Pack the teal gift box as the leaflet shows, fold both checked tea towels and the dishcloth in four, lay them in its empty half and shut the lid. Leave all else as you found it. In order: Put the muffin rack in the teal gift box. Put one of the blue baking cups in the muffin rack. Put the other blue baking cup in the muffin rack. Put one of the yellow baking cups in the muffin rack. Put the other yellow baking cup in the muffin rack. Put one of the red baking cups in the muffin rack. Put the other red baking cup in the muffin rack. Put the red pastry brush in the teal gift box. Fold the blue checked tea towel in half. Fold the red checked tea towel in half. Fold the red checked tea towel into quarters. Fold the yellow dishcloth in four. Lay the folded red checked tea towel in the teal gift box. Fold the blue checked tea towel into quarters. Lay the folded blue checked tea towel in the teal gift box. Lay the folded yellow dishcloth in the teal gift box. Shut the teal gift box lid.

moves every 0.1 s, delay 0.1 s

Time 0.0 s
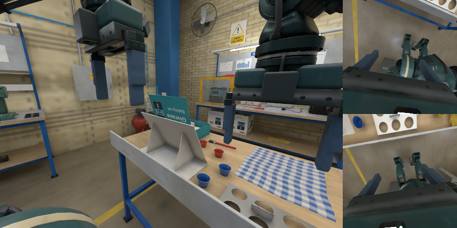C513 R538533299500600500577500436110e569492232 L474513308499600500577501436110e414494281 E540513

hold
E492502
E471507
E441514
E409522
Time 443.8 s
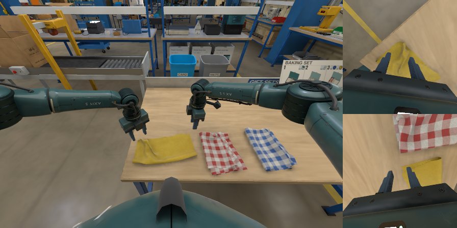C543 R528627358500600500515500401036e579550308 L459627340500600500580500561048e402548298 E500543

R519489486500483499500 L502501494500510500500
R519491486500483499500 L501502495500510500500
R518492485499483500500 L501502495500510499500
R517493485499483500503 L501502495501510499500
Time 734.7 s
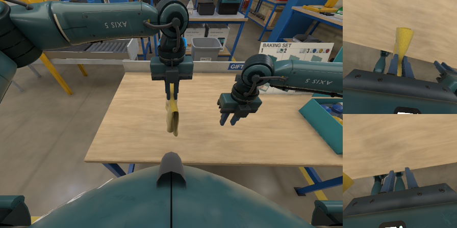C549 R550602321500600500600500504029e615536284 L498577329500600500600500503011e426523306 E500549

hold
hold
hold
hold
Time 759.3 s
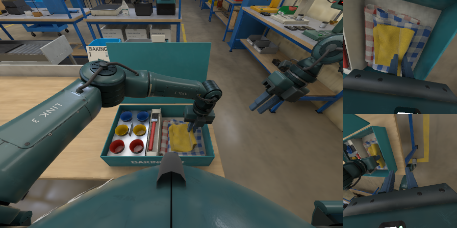C549 R572588325463593497593538501029e629539261 L519626329484599499599516501011e460548308 E500549

L503513501501500493500
L502512500501500493500
L501511500501500493500
L501508500500500495500
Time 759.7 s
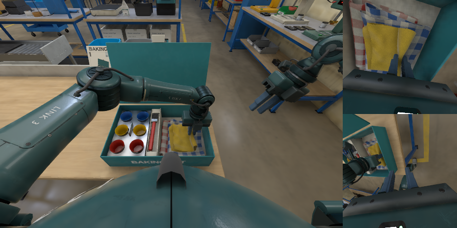C549 R572588325463593497593538501029e629539261 L520631329494600500600506501011e456552309 E500549

L501506500500500497500
L500503500500500498500
hold
hold
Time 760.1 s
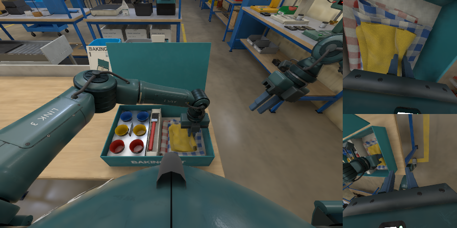C549 R572588325463593497593538501029e629539261 L521634329500600500600500501011e453554309 E500549

hold
L502499500
L504499501
L505498501501500499500
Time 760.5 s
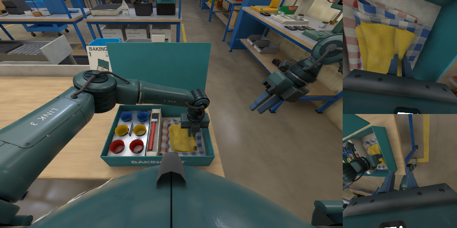C549 R572588325463593497593537501029e629539261 L521634329500600500600500501011e453554309 E500549

L505499500501500498514
L504499500500500498500
L503500500
L502500500500500498500
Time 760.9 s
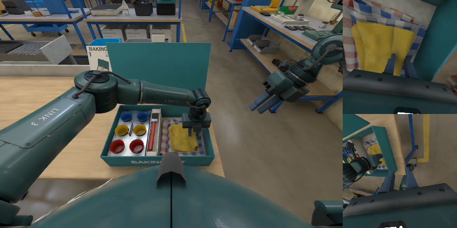C549 R572588325463593497593537501029e629539261 L523633329502600500600498501025e454554309 E500549

L501500500
L501500500500500498500
L502500500500500498500
L504500500500500498500
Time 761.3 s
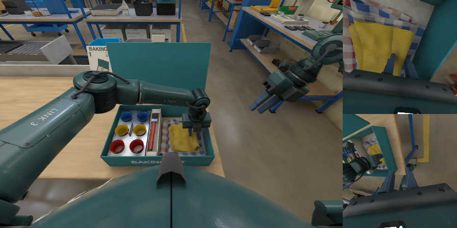C549 R572588325463593497593537501029e629539261 L524633329505600500600495501025e453554309 E500549

L507500500500500497497
L509501500501500497509
L509501500501500497500
L507500499500500497500
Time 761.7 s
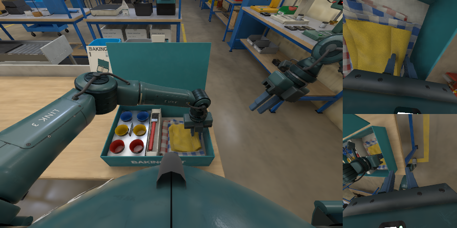C549 R572588325463593497593537501029e629539261 L527634329509600501600491501024e453555308 E500549

L504497500500500497500
L502489500500500498497
L500480500
L500474500500500501500e499481503
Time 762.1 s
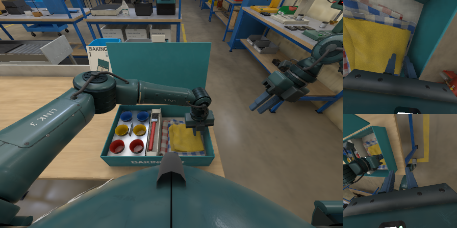C549 R572588325463593497593537501029e629539261 L528630329512599501599488501021e453554309 E500549

Re500496499 L499470500500500502500
L496465500500500503500
L492461499499500503500
L488462499499500504503
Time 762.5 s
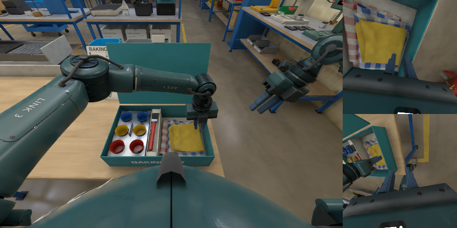C549 R572588325463593497593538501029e629538261 L527617329509600501600491501021e452546310 E500549

L486463498500500504500
L483467497500500503500
L479471497499500503500
L475475496499500503500
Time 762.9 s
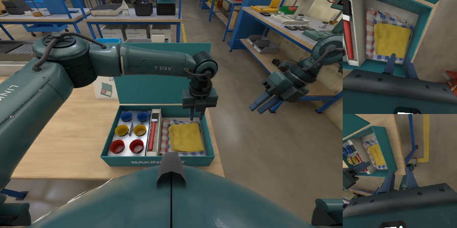C549 R572588325463593497593538501029e629538261 L519600328504600501600496502024e444534310 E500549

L472478496500500503500
L475484496500500503500
L482489497
R500500500 L491495498499500501500
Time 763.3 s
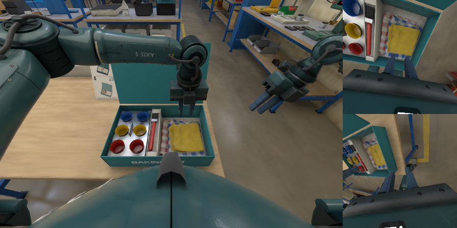C549 R572588325463593497593538501029e629538261 L510592326500600501600500502024e437529309 E500549

hold
hold
hold
R499499502497502501500 L495500499
R498498504495505503503 L489498499
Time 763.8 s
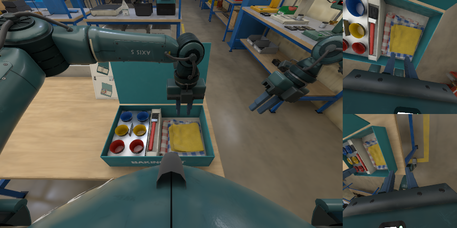C549 R572588325463593497593537501029e629538261 L508592326500600500600500502024e435529309 E500549

R497496507492508505500 L483497499
R496495509490510506500 L480496497500500500497
R496495510490510507500 L478496497
R496495510490510507500 L477496497
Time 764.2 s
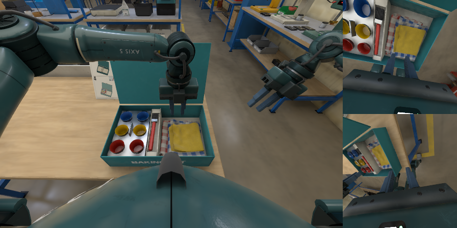C549 R570586329455589490589543484032e627538266 L500590324500600500600500502021e426528307 E500549

R496494510489511507500 L477497497
R496494511489511506500 L476497497
R496494511490510506500 L476497497
R495493511490510507503 L476498497500501500500
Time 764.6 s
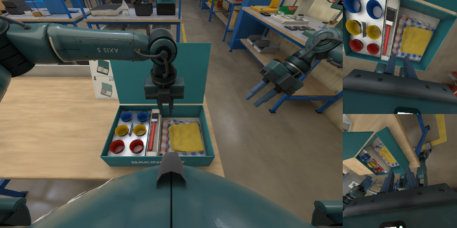C549 R569584333446583485581547465032e625538270 L491589323500600500600500502021e418527305 E500549

R495493512490511507500 L475499496
R496493513490511507500 L474499496500500500496
R496492512490510507500 L474500496e477497488
R495491512489510507500 L473500496
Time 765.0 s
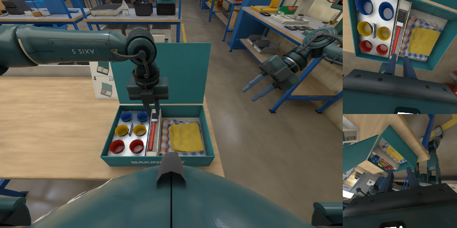C549 R566581339434573482567547443035e622539276 L479588321500600500600500501017e405527300 E500549

R495490513489511507500 L472500495
R495490514489511507500 L471500495500500501497
R496489515489511506500 L471500495
R496489515489511506503 L471500495
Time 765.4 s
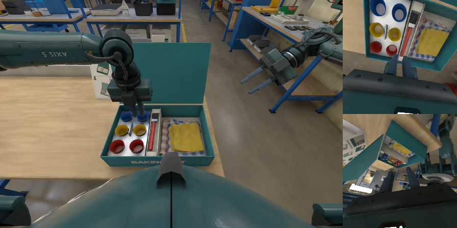C549 R564576344424562482552542425035e619539281 L467588319500600501600500501014e394528293 E500549

R495489515490511507500 L470500495
R495489515490511507500 L470500495500500500496
R495488516489511507500 L471500494
R494489516489511507503 L471500494
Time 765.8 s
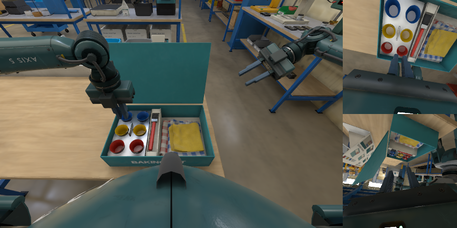C549 R562572350417553486536534413036e617540283 L455588317500600501600500501010e386529286 E500549

R494490516490511507500 L472500495e482501478
R494490515490511507500 L472500496
R494491515489511507500 L473500496
R493492516489511507500 L474500496500500500503
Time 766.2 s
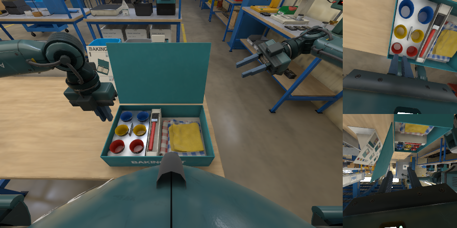C549 R559567358409541494516520403039e614541287 L441588314500600500600500501010e376531273 E500549

R492492516490510507500 L475501497
R492492516491510506503 L475501497500500500494
R492493516491510506500e497498505 L475502497
R490494515491509506500 L475502497500500501496
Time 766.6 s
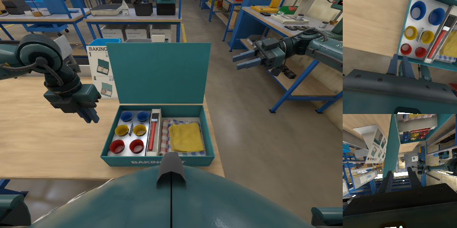C549 R556564364406533501501507400042e612542288 L432588312500600500600500501011e372533266 E500549

R489494516491509506500 L476503497
R489494516490510506500 L477504497500500500495
R489494516490510506500 L477504497
R488494516491509506500 L477503497
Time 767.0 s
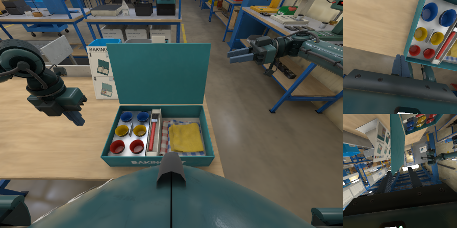C549 R552562371404526511487492401042e610542290 L421590311500600500600500501000e368536257 E500549

R487495517491510506500 L477503498
R488495516491510506500 L479504498
R490496512493507505500 L484503498
R493497508495505503500 L489502499
